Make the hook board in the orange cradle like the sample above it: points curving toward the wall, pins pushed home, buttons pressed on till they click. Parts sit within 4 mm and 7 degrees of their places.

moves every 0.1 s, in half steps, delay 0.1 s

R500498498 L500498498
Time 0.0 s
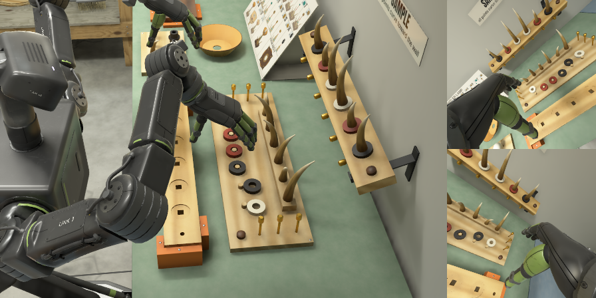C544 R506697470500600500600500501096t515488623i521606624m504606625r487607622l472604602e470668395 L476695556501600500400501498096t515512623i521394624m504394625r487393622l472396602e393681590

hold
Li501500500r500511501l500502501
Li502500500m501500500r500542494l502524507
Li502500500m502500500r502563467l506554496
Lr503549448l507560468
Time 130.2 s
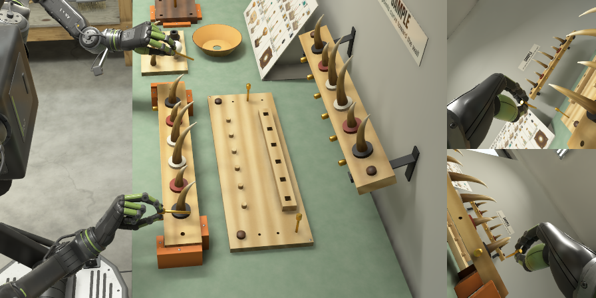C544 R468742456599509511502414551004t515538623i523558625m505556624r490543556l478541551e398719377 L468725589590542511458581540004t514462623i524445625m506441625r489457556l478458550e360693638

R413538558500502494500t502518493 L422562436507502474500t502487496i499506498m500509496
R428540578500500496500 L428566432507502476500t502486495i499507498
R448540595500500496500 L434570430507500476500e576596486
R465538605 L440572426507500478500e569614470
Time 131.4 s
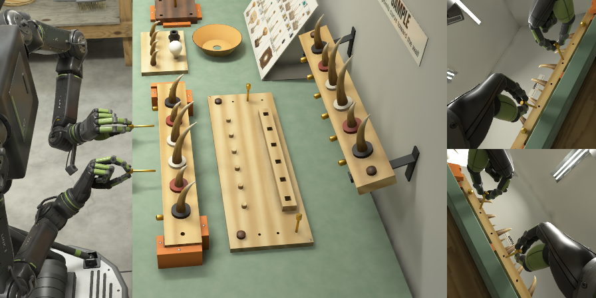C544 R446761505599500510495414551004t515538623i524557625m505556624r490543556l478541551e392763413 L442761548599499512495587550005t515463624i523444625m505441625r489457556l478458550e391741619

R500500498
L500498500
hold
hold
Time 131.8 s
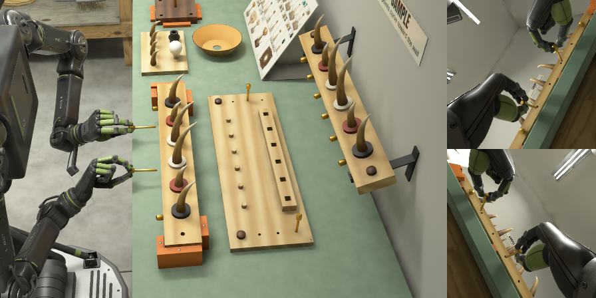C544 R447761506599500510495414551004t515538623i524557625m505556624r490543556l478541551e392763414 L442761548599499512495586550004t515462624i524445625m505442625r489457556l478458550e391741619

R502500498 L504500500
R504500498
hold
L502500498
hold
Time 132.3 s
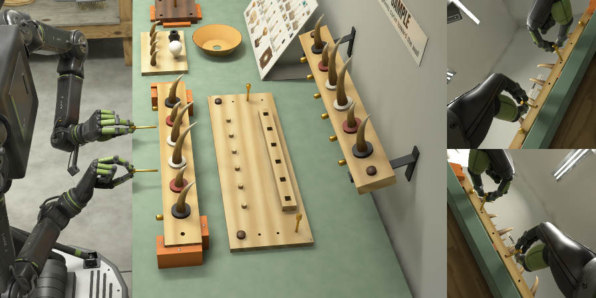C544 R447761506599501510495414551004t515538623i524557625m505556624r490543556l478541551e392763414 L443761548599499512495586550004t515462624i524445625m505442625r489457556l478458550e391741619

hold
R502500500500498496500 L502498498500502498500t501489496
R506500500500498492500 L504496496502502496500
R508500500502498492500 L506496496502500496500
R506500502502498492500 L506498496500500496500
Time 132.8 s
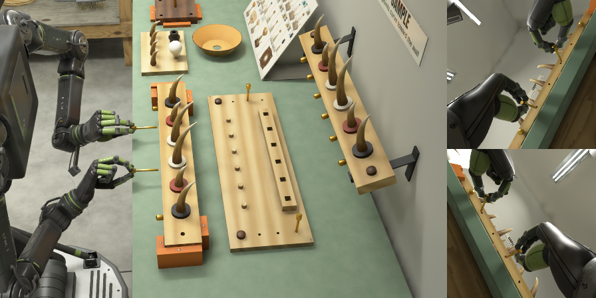C544 R448761506599498511492414551004t515538623i524557625m505556624r490543556l478541551e393763414 L443761548599498511496586550004t515462624i524445625m505442625r489457556l478458550e392741619

hold
R502498500 L502498498
Lt501488496
hold
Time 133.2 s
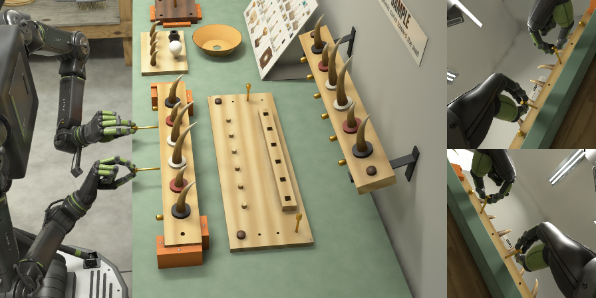C544 R449761506599494512489414550004t515538623i524557625m505556624r490543556l478541551e395763414 L444761547599496511498586550004t515462624i524445625m505442625r489457556l478458550e392741618

hold
R502498498
R504498498
R508498500 L506498500
R512498500t501517493i497488495 L512498500
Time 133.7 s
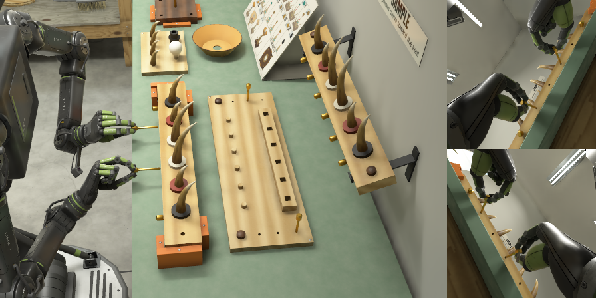C544 R449761506599494512489414550004t515538623i524557625m505556624r490543556l478541551e395763414 L444761547599496511498586550004t515462624i524445625m505442625r489457556l478458550e392741618

R510498500 L510498500e510496500
L504498500
hold
Rt501519492i498487494
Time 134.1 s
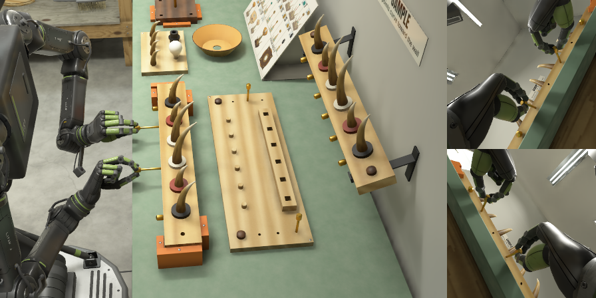C544 R451761506599494512489414550004t514538623i523558625m505556624r490543556l478541551e396763414 L446761547599496511498586550004t515462624i524445625m505442625r489457556l478458550e394741618

Rm501491496
hold
R508500500t502520492i498486495 L506498500
R522500501 L516498502
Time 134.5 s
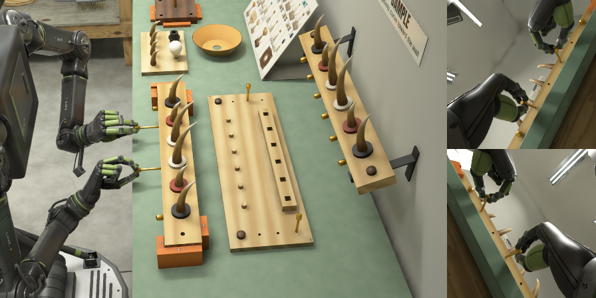C544 R451761506599494512489414550004t514537623i523557624m506556625r490543556l478541551e396763414 L446761547599496511498586550004t515462624i524445625m505442625r489457556l478458550e394741618

R536498503 L528498503
R544498505t502519493i498488495m499492496 L536498503
R544500505t502517494i498489496m499493497 L538500503
R536500503t502515495i498490496 L536500503
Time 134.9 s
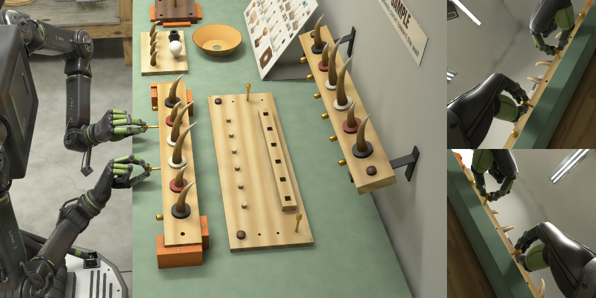C544 R459761507599494512489414550004t514538623i524557625m506557625r490543556l478541551e399763416 L452761548599496511498586550004t515462624i524445625m505442625r489457556l478458550e395740618

R528498501t502514495 L532498503
R520498501t502513495i497491496m500494497 L524498501
R512498502 L516498500
Rt503512496i498492497 L514498500
